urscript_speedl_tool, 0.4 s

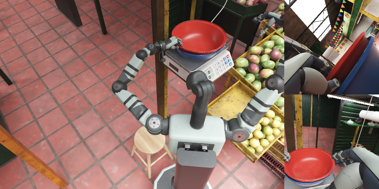R 495 700 903, -67 74 9, 0 -12 99, 81, tips 13 -10 103, 18 89 104, 3 90 105, -11 90 102. L 161 934 1071, 66 68 33, -64 73 -24, 0, tips 13 -33 103, 18 -43 105, 4 -42 104, -10 -42 102. Camera 2349, -6 79 60, 100 8 0

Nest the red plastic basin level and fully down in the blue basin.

speedl(in_tool([0.000, 0.000, 0.000, 0.00, 0.00, 0.00]), a=5) # right
rq_move(0) # right
set_thumb([0.000, 0.000, 0.000]) # right
set_index([0.000, 0.000, 0.000]) # right
set_middle([0.000, 0.000, 0.000]) # right
set_ring([0.000, 0.000, 0.000]) # right
speedl(in_tool([0.001, -0.014, -0.012, 0.09, 0.01, -0.05]), a=5) # left
rq_move(255) # left
set_thumb([-0.006, 0.080, 0.045]) # left
set_index([0.004, -0.061, 0.037]) # left
set_middle([-0.002, -0.029, 0.017]) # left
set_ring([-0.003, -0.017, 0.008]) # left
